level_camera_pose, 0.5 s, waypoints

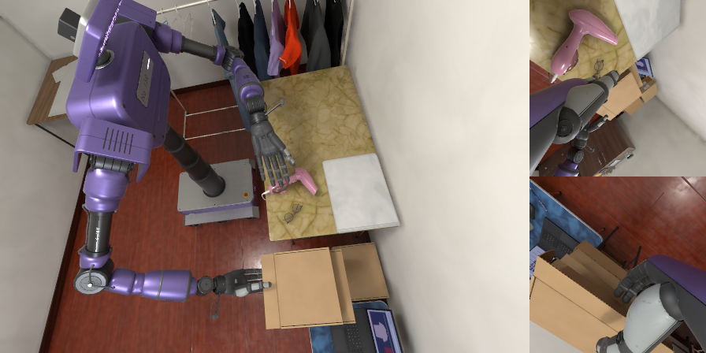R -208 1385 -1, 99 1 11, -1 100 0, 101, tips 26 18 218, 36 145 219, 7 145 220, -22 146 212, -48 149 191. L -110 983 495, 14 -26 -95, -15 -96 24, 51, tips 97 -182 130, 47 -251 170, 8 -269 179, -31 -254 170, -70 -215 149. Camera 2111, -15 90 41, 99 16 0
R448846250599501511499600500101t500500500i500500500m500500500r500500500l500500500 L473746374514474405485404524051t500500500i500500500m500500500r500500500l500500500

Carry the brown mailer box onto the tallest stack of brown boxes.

R455839242600500500500600500101 Lm500501500
